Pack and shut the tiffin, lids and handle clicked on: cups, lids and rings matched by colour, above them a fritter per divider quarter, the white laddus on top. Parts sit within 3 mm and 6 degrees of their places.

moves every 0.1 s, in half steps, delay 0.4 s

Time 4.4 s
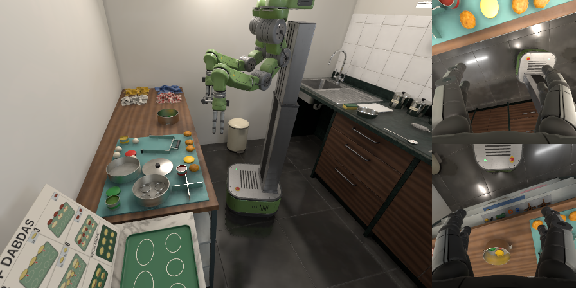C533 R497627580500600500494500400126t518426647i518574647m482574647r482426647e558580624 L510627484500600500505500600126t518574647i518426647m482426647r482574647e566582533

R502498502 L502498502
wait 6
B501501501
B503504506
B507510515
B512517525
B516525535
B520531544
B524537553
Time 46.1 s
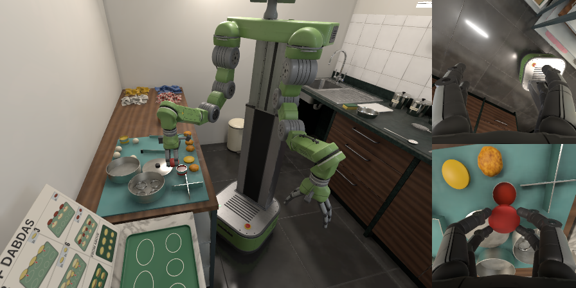C533 R456656443500600500515500401042t519472647i518530647m482530647r482471647e496619504 L593660376500600500426500568126t518574647i518426647m482426647r482574647e591615451

hold
R500500504
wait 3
R519502506500500496500
R537506508501500490500
R541518509502500486500e509492511 Le500502498
R533528508502500484500e505492507 Le500504498
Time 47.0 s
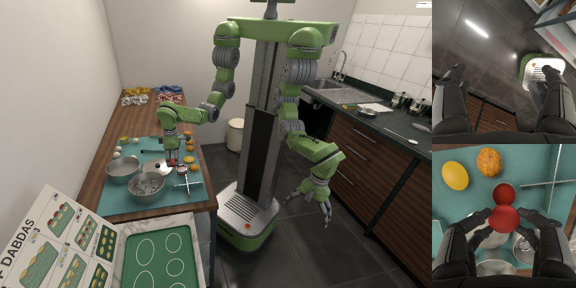C533 R456656443501600500515500401042t519472647i518530647m482530647r482471647e496619504 L593660376500600500426500568126t518574647i518426647m482426647r482574647e591615451

R519528504501500488500e500502502
R506524503e500508500
R500516502500500498500e500504500
R500510502e500500500
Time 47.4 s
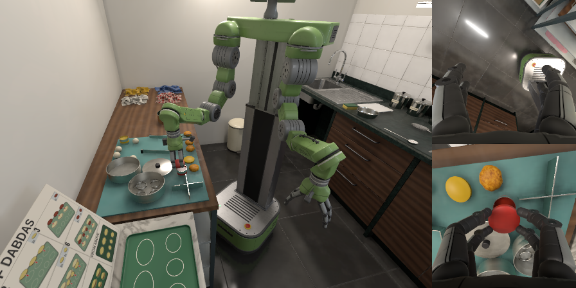C533 R464661445511599502515500401042t519472647i518530647m482530647r482471647e498618506 L593660376500600500426500568126t518574647i518426647m482426647r482574647e591615451

R504504503e502498502 Le500502500
R507502505500500502500
R506504503499500508500
R504506502496500515500
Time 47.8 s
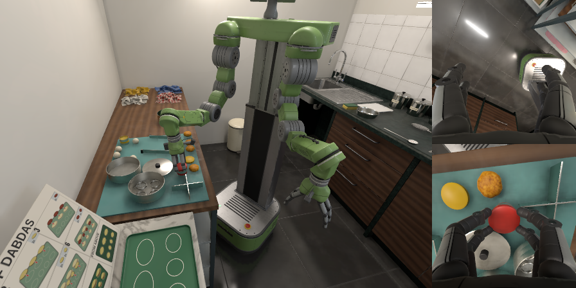C533 R464664445512599502515500401042t519472647i518530647m482530647r482471647e498619506 L593660376500600500426500568126t518574647i518426647m482426647r482574647e591615451

R504506502496500517500
R502506504498500514500
R500502502
R500500502
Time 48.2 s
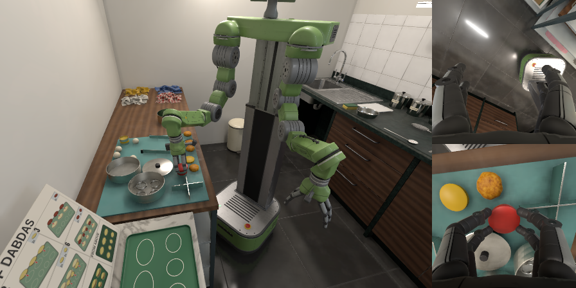C533 R465665445507600501515500401042t519472647i518530647m482530647r482471647e501621508 L593660376500600500426500568126t518574647i518426647m482426647r482574647e591616451

hold
hold
hold
hold
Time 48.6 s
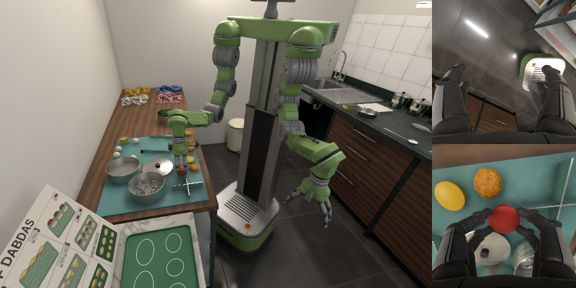C533 R465666445500600500515500401042t519472647i518530647m482530647r482471647e503623510 L593660376500600500426500568126t518574647i518426647m482426647r482574647e591616451

hold
R500502502
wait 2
Rt500490500i500510500m500510500r500490500
Rt500472500i500520501m500518500r500482500
Rt500468499i500520501m500520501r500480501
Rt500473497i500520499m500515499r500484499
Rt500489499i500517498m500503499r500497499
Rt499500501i500510499m500497499r500503499
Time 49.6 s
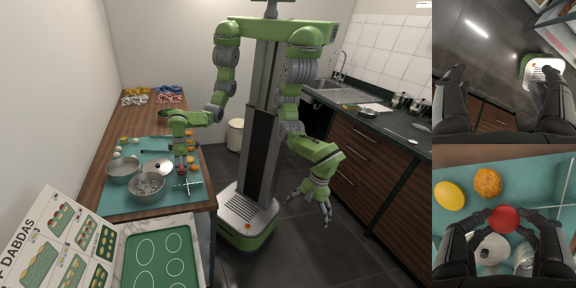C533 R465666445500600500515500401050t519467647i518533647m482532647r482467647e503623510 L593660376500600500426500568126t518574647i518426647m482426647r482574647e591616451

Rr500505500
Rt499504501m500497500
Rt500502500r500502500
Ri500499500
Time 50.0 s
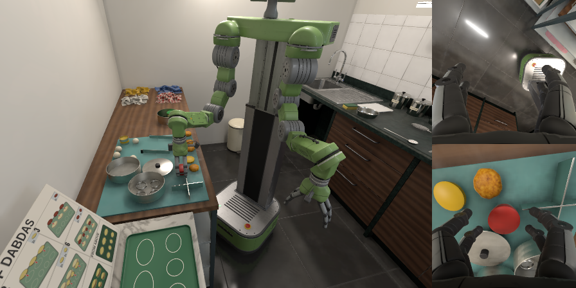C533 R465666445500600500515500401105t519436645i518558647m482548647r482451646e503623510 L593660376500600500426500568126t518574647i518426647m482426647r482574647e591616451

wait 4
R506508503504500481500
R511514505506500463500
R508514503507500457500
R508514503505500461500
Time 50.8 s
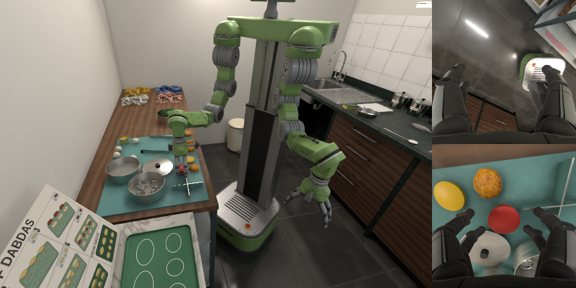C533 R465666445500600500515500401102t518441647i518559647m482545647r482455646e503623510 L593660376500600500426500568126t518574647i518426647m482426647r482574647e591616451

R506508501503500473500
R504504503502500486500
R504502503501500492500
hold
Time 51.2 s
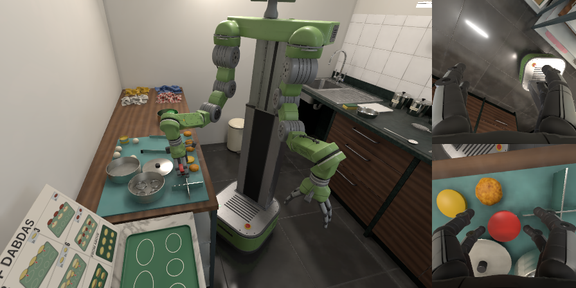C533 R468669445524597504515500401102t518441647i518559646m482545647r482455646e496619505 L593660376500600500426500568126t518574647i518426647m482426647r482574647e591616451

hold
hold
R500500502
R500500502m500491500r500509500
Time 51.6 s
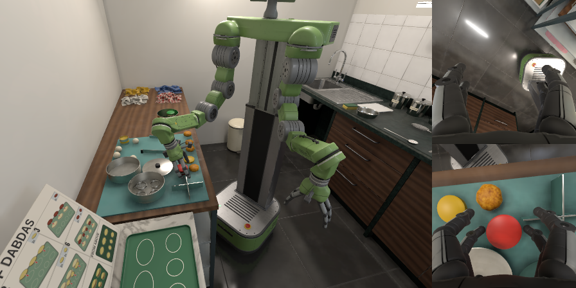C533 R469670445535593506515500401102t518441647i518559647m482545647r482455646e493618503 L593660376500600500426500568126t518574647i518426647m482426647r482574647e591616451

Rm500484500r500516500
Rm500484500r500515500
Rm500489500r500511500
Rm500493500r500507500
Rm500489499r500512499
